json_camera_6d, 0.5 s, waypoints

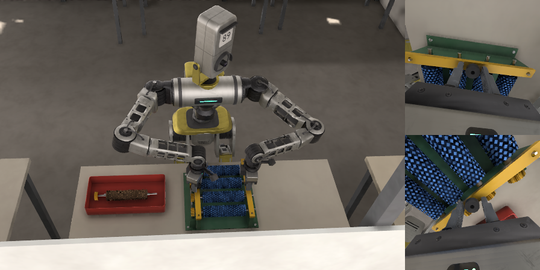R -24 215 1713, -3 66 75, -42 68 -61, 39. L 197 209 1727, -3 66 75, -3 75 -66, 39. Base. Camera 2346, 3 -66 -75
{"right": {"position": [-0.024, 0.215, 1.713], "rotation": [0.909, 0.332, -0.251, -0.415, 0.677, -0.608], "gripper": 0.039}, "left": {"position": [0.197, 0.209, 1.727], "rotation": [0.999, 0.042, 0.007, -0.027, 0.750, -0.661], "gripper": 0.039}, "base": [0.000, 0.000, 0.000]}

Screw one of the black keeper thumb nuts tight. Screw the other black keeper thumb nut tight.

{"right": {"position": [-0.024, 0.215, 1.713], "rotation": [0.917, 0.320, -0.240, -0.399, 0.683, -0.612], "gripper": 0.000}, "left": {"position": [0.198, 0.209, 1.727], "rotation": [0.999, 0.028, 0.019, -0.008, 0.751, -0.660], "gripper": 0.000}, "base": [0.000, 0.000, 0.000]}
